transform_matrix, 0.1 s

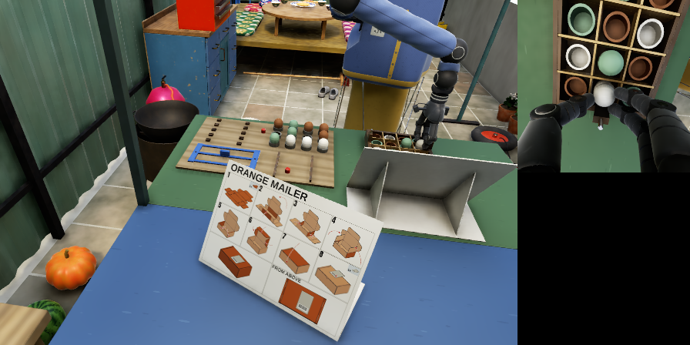R 561 266 893, 0 0 -100, -94 -33 0, 26, tips 0 -26 176, 15 26 178, -15 19 177. Base. Camera 1977 146 1604, -75 -32 -59, -42 91 3
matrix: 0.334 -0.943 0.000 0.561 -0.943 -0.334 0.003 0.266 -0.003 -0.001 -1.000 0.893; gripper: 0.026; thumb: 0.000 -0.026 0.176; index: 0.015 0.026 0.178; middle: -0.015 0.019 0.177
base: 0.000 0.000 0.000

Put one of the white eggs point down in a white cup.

matrix: 0.334 -0.943 0.000 0.560 -0.943 -0.334 0.003 0.266 -0.002 -0.001 -1.000 0.893; gripper: 0.029; thumb: 0.000 -0.028 0.176; index: 0.015 0.028 0.178; middle: -0.015 0.021 0.177
